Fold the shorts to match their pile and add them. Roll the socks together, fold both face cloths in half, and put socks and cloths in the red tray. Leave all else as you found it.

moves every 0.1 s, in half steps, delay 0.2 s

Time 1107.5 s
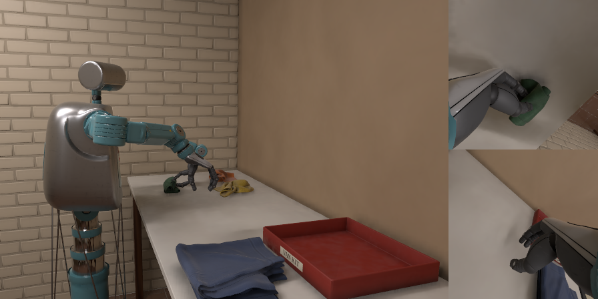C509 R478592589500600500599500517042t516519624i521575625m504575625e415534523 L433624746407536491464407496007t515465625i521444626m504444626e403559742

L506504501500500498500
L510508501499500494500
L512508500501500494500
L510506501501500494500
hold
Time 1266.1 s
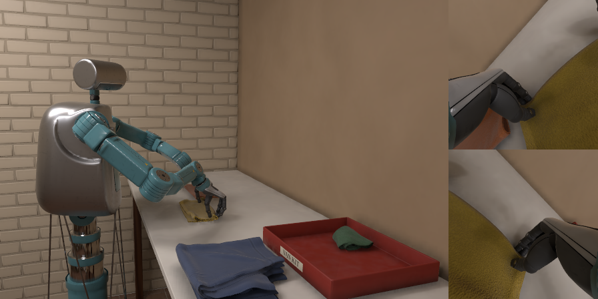C509 R491634636500600500597500526014t515520624i521549625m504548626e441584561 L476633691500600500403500474014t515478625i522450626m504448626e403567737

Rt503532489i498483491m501491495 Lt502473493i498513494m500507495
Rt503530490i498483492m501491496 Lt504465488i497518490m501509493
Ri498482491m500491496 Lm501508495
Rt503530490m500490496 Li498519490m500508496
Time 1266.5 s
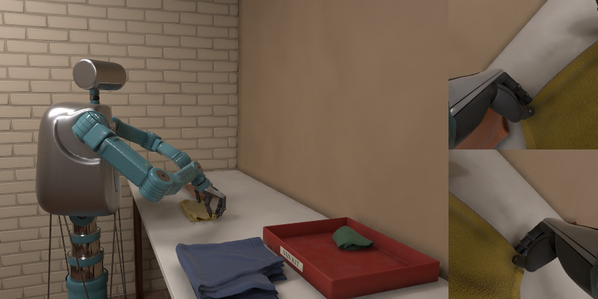C509 R490634636500600500597500526005t516527623i521547624m505547624e441584561 L476633691500600500403500474005t515473624i521453624m505453624e403568737

Rt503531489i498481490m501489495
Rt503532489 Lt503470489
Lt503469489m498509496
hold
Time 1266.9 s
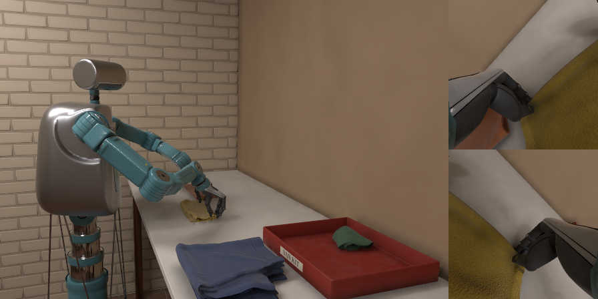C509 R490634636500600500597500526004t515528624i521547625m504546625e441584561 L476634691500600500403500474004t515472624i521453624m507453624e403568737

Rt503532488
Lt504468488m498509495
R502506498m502490494 L500504502
R501482496 L500480502
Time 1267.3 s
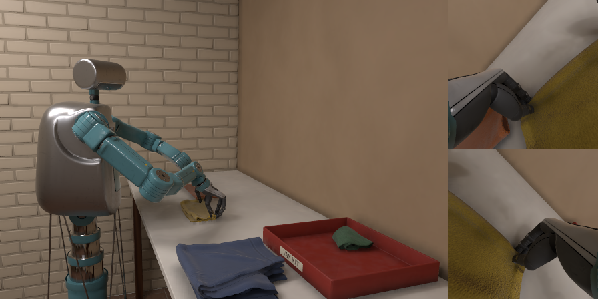C509 R490634636500600500597500526004t515528624i521548625m503546625e441584561 L476633691500600500403500474004t515472624i521453625m507454625e403568737

R499454494 L502452502
R497434494 L500434500
R495428495 L496430501
R493432495 L494432499e504464514
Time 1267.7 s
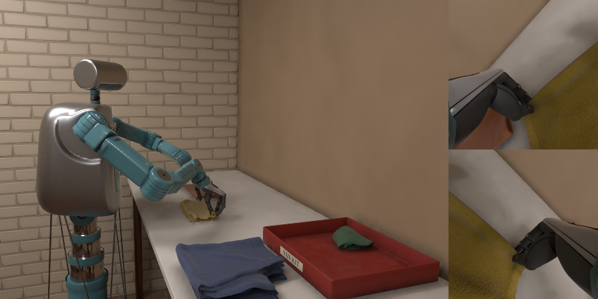C509 R490627636500600500597500526004t516529624i521548625m504547626e442582559 L476627691500600500403500474003t515472624i521453625m508454625e403564739

R493432495 L492432499
R491432497 L490432499
R491432497e518470501 L492432499
R496434499e521466503 L496434499
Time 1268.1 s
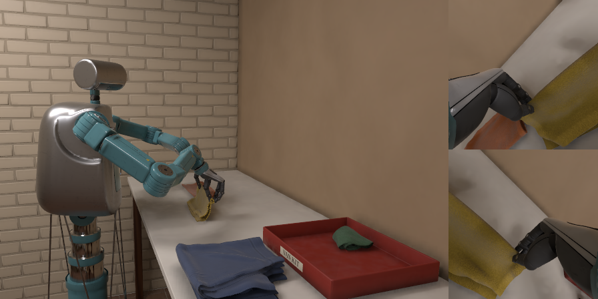C509 R489612635500600500597500526004t516529624i521548625m504547626e445577559 L474612690500600500403500474003t515472624i521453625m508454625e404557741

R502432498 L500432500
R504432501 L505432503
R507432503 L507432503
R510432502 L510432502e510460499
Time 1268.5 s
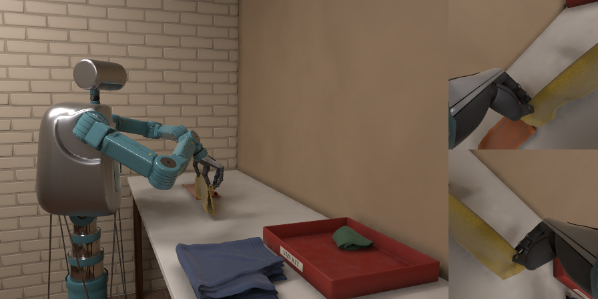C509 R488596635500600500597500526004t516529624i521548625m504547626e449570560 L474596690500600500403500474003t515472624i521453625m508454625e405551742

R512436500 L513436504
R508460501 L509460503
hold
R500500500
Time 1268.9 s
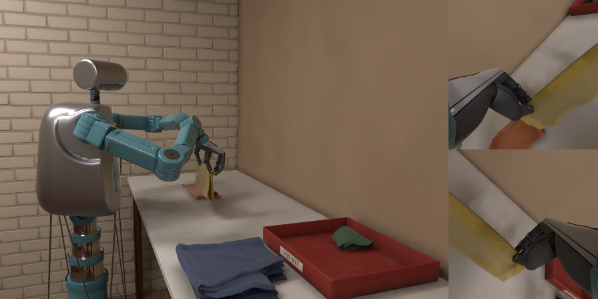C509 R490584635500600500597500526004t516529624i521548625m504547626e453564563 L476584690500600500403500474003t515472624i521453625m508454625e407544742

hold
hold
hold
hold
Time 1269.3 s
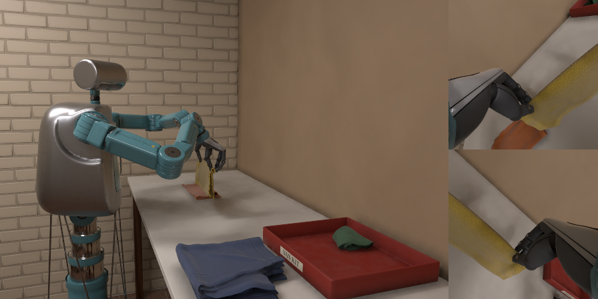C509 R490583635500600500597500526004t516529624i521548625m504547626e453564563 L476583691500600500403500474003t515472624i521453625m508454625e407544742

hold
hold
hold
hold
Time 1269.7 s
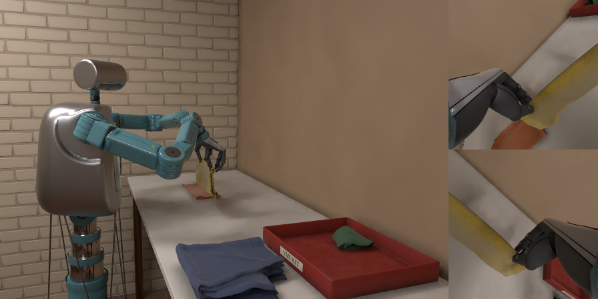C509 R490584635500600500597500526004t516529624i521548625m504547626e453564563 L476583691500600500403500474003t515472624i521453625m508454625e407544742

hold
hold
hold
hold
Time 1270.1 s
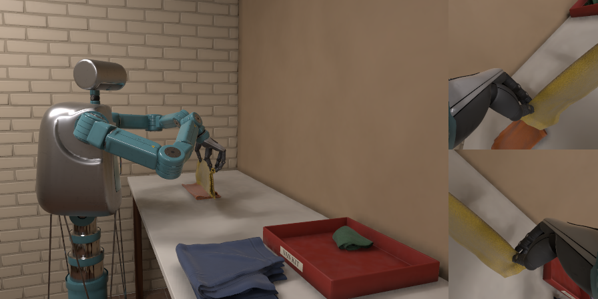C509 R490584635500600500597500526004t516529624i521548625m504547626e453564563 L476583691500600500403500474003t515472624i521453625m508454625e407544742

hold
hold
hold
hold
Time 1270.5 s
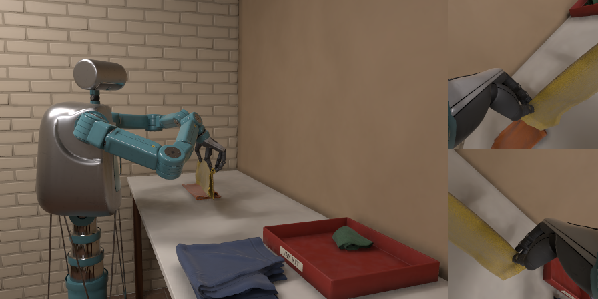C509 R490584635500600500597500526004t516529624i521548625m504547626e453564563 L476583691500600500403500474003t515472624i521453625m508454625e407544742

hold
hold
hold
hold
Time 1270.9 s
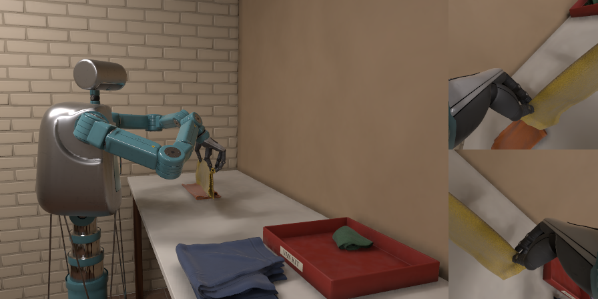C509 R490584635500600500597500526004t516529624i521548625m504547626e453564563 L476583691500600500403500474003t515472624i521453625m508454625e407544742

hold
hold
hold
hold
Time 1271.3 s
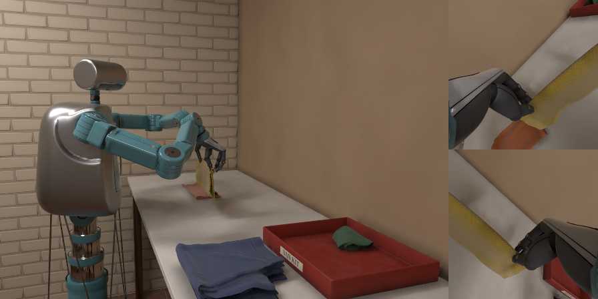C509 R490584635500600500597500526004t516529624i521548625m504547626e453564563 L476583691500600500403500474003t515472624i521453625m508454625e407544742

hold
hold
hold
hold
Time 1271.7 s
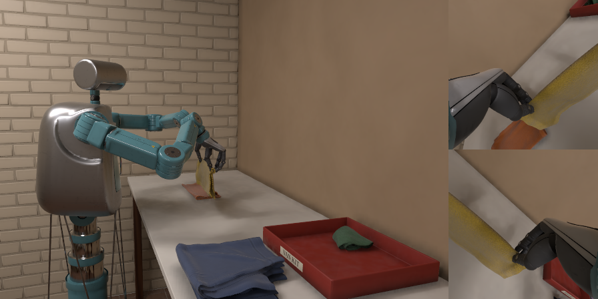C509 R490584635500600500597500526004t516529624i521548625m504547626e453564563 L476583691500600500403500474003t515472624i521453625m508454625e407544742

hold
hold
hold
hold
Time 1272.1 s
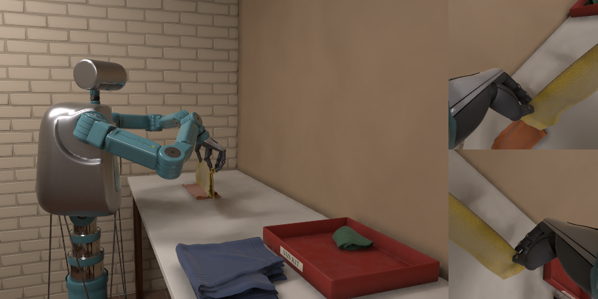C509 R490584635500600500597500526004t516529624i521548625m504547626e453564563 L476583691500600500403500474003t515472624i521453625m508454625e407544742

hold
hold
hold
hold
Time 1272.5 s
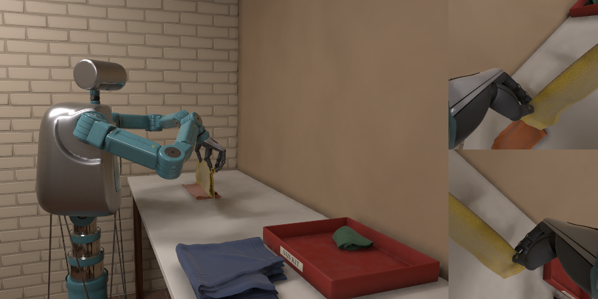C509 R490584635500600500597500526004t516529624i521548625m504547626e453564563 L476583691500600500403500474003t515472624i521453625m508454625e407544742

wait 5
R500462502 L500460498
R499416504 L501416496
R499364504e529396516 L501366496
R498344502e527350502 L500346498
R498390498e514386496 L498390498
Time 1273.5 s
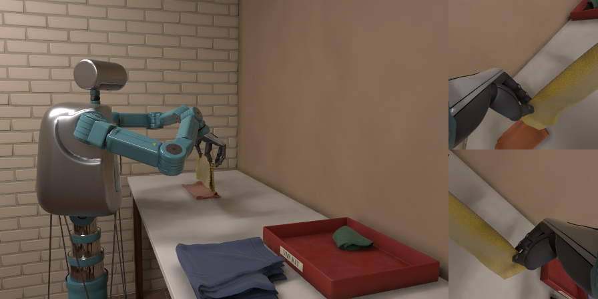C509 R490572636500600500597500526004t516529624i521548625m504547626e456554566 L476572690500600500403500474003t515472624i521453625m507454625e408536740

R498480498e501468494 L500478498
R504614501e493560477 L504614501
R504686501e483602466 L504688501
R500556500e495532491 L500558500
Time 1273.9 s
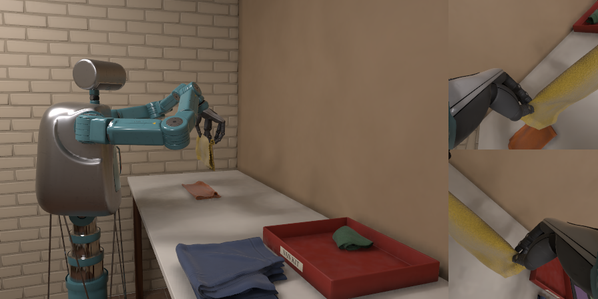C509 R490563636500600500597500526004t516529624i521548625m504547626e457544563 L476562690500600500403500474003t515472624i521453625m507454625e409533740

R498392500e511442519 L498392498
R496462499e503480506 L494464499
R496630499e485570480 L496632499
R504646499e483576478 L504646501
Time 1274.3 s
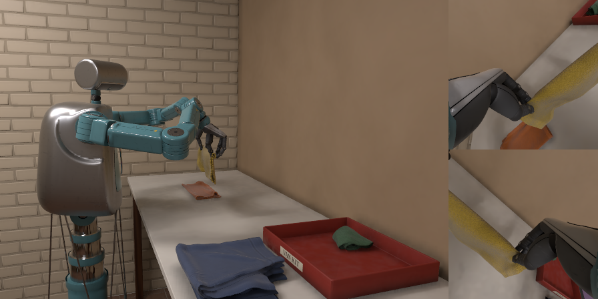C509 R490562636501600501597499526004t516529624i521548625m504547626e457546562 L476561690501600500403501474003t515471624i521453625m507454625e408535740

R502562500e493530491 L502560500
R496504499
hold
hold
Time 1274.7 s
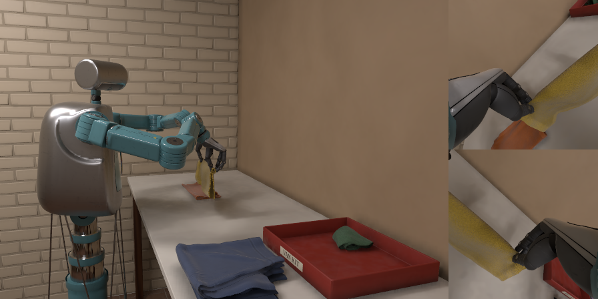C509 R490584636500600500597500526004t516529624i521548625m504547626e455555559 L476583690500600500403500474003t515471624i521453625m507454625e407544741

hold
hold
hold
hold
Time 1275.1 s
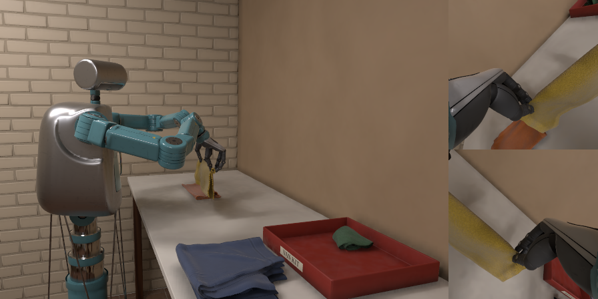C509 R490584636500600500597500526004t516529624i521548625m504547626e455555559 L476583690500600500403500474003t515471624i521453625m507454625e407544741

R500500500
hold
hold
hold
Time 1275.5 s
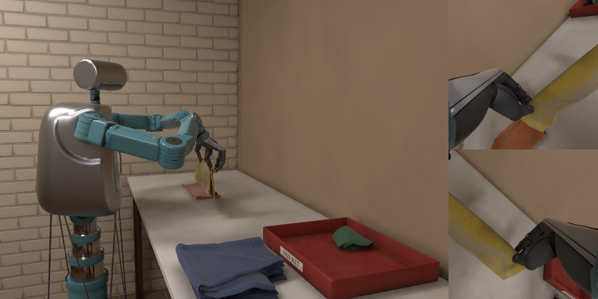C509 R490584636500600500597500526004t516529624i521548625m504547626e455555559 L476583690500600500403500474003t515471624i521453625m507454625e407544741

hold
hold
hold
hold
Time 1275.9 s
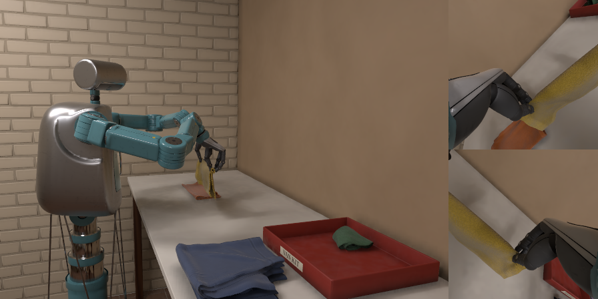C509 R490584636500600500597500526004t516529624i521548625m504547626e455555559 L476583690500600500403500474003t515471624i521453625m507454625e407544741

hold
hold
hold
hold
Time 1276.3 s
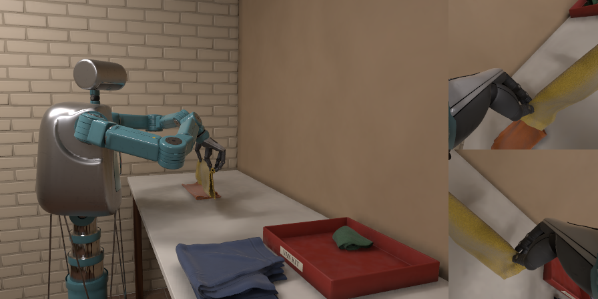C509 R490584636500600500597500526004t516529624i521548625m504547626e455555559 L476583690500600500403500474003t515471624i521453625m507454625e407544741

hold
hold
hold
hold
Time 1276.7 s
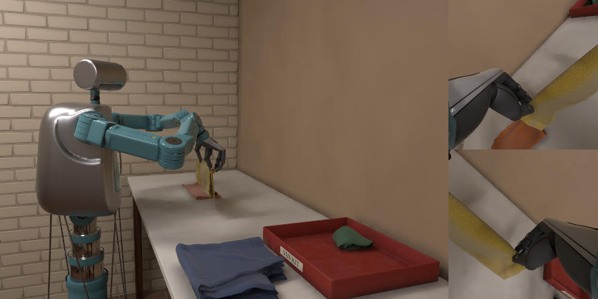C509 R490584636500600500597500526004t516529624i521548625m504547626e455555559 L476583690500600500403500474003t515471624i521453625m507454625e407544741

hold
hold
hold
hold
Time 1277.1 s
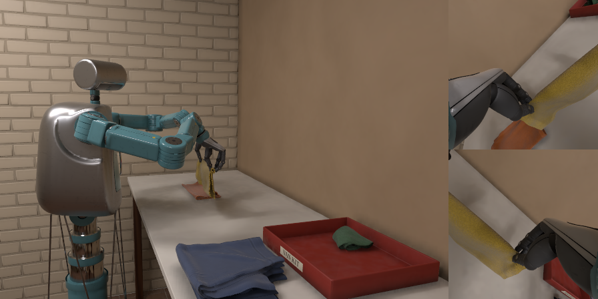C509 R490584636500600500597500526004t516529624i521548625m504547626e455555559 L476583690500600500403500474003t515471624i521453625m507454625e407544741

hold
hold
hold
hold
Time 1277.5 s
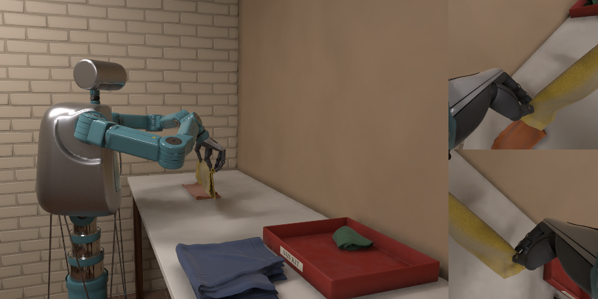C509 R490584636500600500597500526004t516529624i521548625m504547626e455555559 L476583690500600500403500474003t515471624i521453625m507454625e407544741

hold
hold
hold
hold
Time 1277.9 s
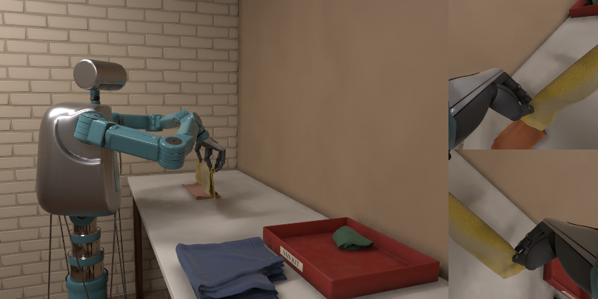C509 R490584636500600500597500526004t516529624i521548625m504547626e455555559 L476583690500600500403500474003t515471624i521453625m507454625e407544741

R502364500 L502364502e511428490
R502250500 L502252502e519368475
R494300499500500500500 L493300497
R494452499 L493452497500500502500
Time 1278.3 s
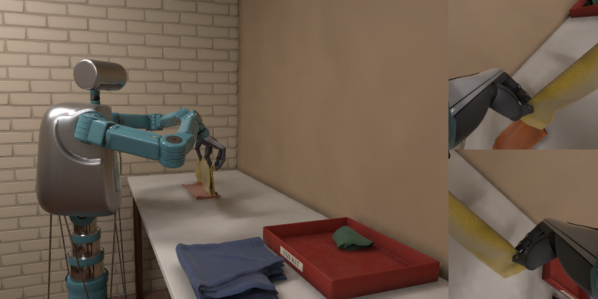C509 R491565636501600500597499526004t516529624i521548625m504547626e458541564 L477565690501600500403501474003t515471624i521453625m507454625e409530739

R506630501 L507630503
R506740501 L507740503e484622527
R498690498 L498690498
R494548499 L493548497
